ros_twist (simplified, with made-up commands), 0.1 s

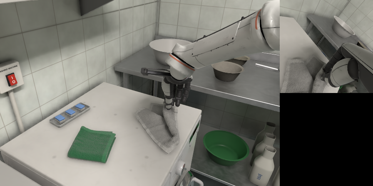R 689 95 78, 8 -2 -100, 95 -29 8, 0, tips 19 55 177, 24 77 179, 5 73 178, -17 70 173, -39 73 155. Camera -22 363 546, 85 -18 -49, -19 -98 2

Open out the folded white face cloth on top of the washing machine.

twist: {linear: {x: 0.000, y: -0.118, z: 0.059}, angular: {x: 0.03, y: 0.07, z: -0.48}}
gripper: {position: 0.000}
thumb: {thumb_x: 0.000, thumb_y: 0.000, thumb_z: 0.000}
index: {index_x: 0.000, index_y: 0.000, index_z: 0.000}
middle: {middle_x: 0.000, middle_y: 0.000, middle_z: 0.000}
ring: {ring_x: 0.000, ring_y: 0.000, ring_z: 0.000}
little: {little_x: 0.000, little_y: 0.000, little_z: 0.000}
